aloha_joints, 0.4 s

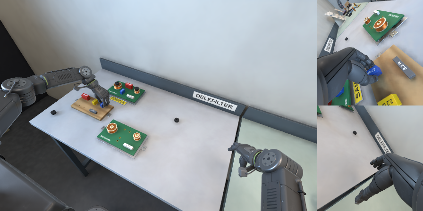R joints 115 79 -118 81 117 -56 -37, 525 -473 152, 0 0 -100, 86 50 0, 81, tips 13 -10 103, 18 89 104, 3 90 105, -11 90 102, -24 88 86. L joints 85 40 -101 52 134 -71 -89, 595 256 41, -1 0 -100, 0 100 0, 16, tips 12 -23 105, 21 -50 106, 5 -53 105, -9 -34 55, -18 -33 50. Torso joints 698. Base. Camera 144 -328 731, 62 30 -72, 46 -89 2
[1.476, 0.692, -1.771, 0.909, 2.343, -1.245, -1.554, 0.20, 0.012, -0.023, 0.105, 0.021, -0.050, 0.106, 0.005, -0.053, 0.105, -0.009, -0.034, 0.055, -0.018, -0.033, 0.050, 2.010, 1.376, -2.065, 1.408, 2.034, -0.973, -0.641, 1.00, 0.013, -0.010, 0.103, 0.018, 0.089, 0.104, 0.003, 0.090, 0.105, -0.011, 0.090, 0.102, -0.024, 0.088, 0.086, 0.698, 0.000, 0.000, 0.000]

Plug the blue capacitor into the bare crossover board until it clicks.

[1.516, 0.710, -1.757, 0.942, 2.328, -1.274, -1.511, 0.00, 0.014, -0.037, 0.101, 0.018, -0.044, 0.103, 0.005, -0.046, 0.103, -0.009, -0.034, 0.052, -0.017, -0.033, 0.048, 2.010, 1.376, -2.066, 1.407, 2.034, -0.973, -0.641, 1.00, 0.013, -0.010, 0.103, 0.018, 0.089, 0.104, 0.003, 0.090, 0.105, -0.011, 0.090, 0.102, -0.024, 0.088, 0.086, 0.698, 0.000, 0.000, 0.000]
